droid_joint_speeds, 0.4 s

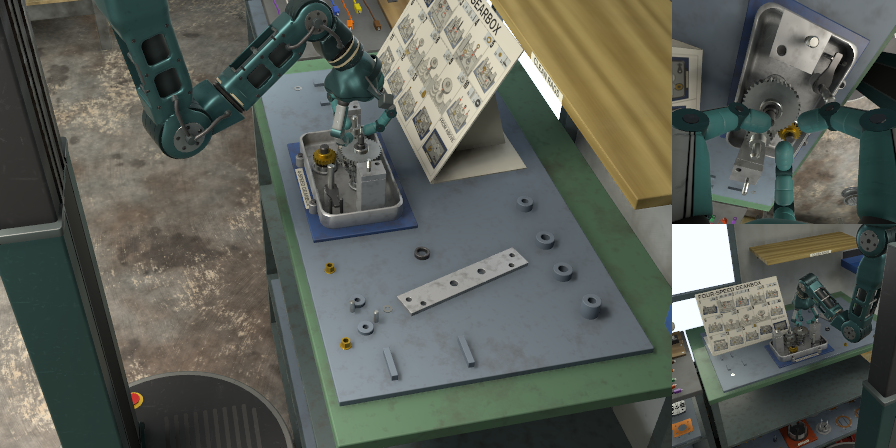R joints -20 1 121 -17 -86 -157, 417 88 1006, 1 0 -100, -99 13 -1, 29, tips 0 -23 136, 20 12 136, -19 11 137. Torso joints 829. Base. Camera 151 -1169 1941, 14 73 -66, 98 -19 -1

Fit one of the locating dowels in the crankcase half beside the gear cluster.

[-0.01, -0.31, 0.29, -0.23, -0.11, 0.33, 0.80, 0.000, 0.000, 0.000, 0.000, 0.000, 0.000, 0.000, 0.000, 0.000, 0.000, 0.000, 0.000, 0.000]
